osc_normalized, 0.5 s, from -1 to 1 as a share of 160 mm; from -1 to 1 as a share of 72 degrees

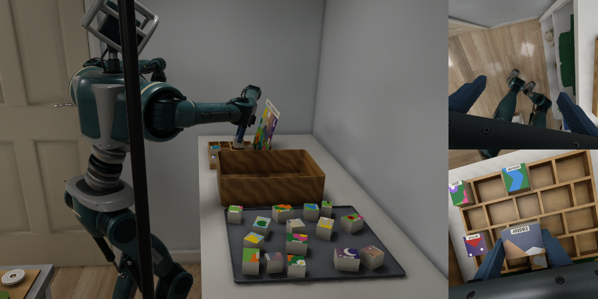R 569 -61 99, -20 17 -97, 65 76 0, 55. L 379 263 191, 0 0 -100, 42 -91 0, 110. Base. Camera -568 -1120 630, 66 67 -35, 71 -70 1

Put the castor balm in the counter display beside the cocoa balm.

[0.003, 0.009, -0.085, 0.000, 0.000, 0.000, 0.04, 0.000, 0.000, 0.000, 0.000, 0.000, 0.000, -1.00, 0.000, 0.000, 0.000]
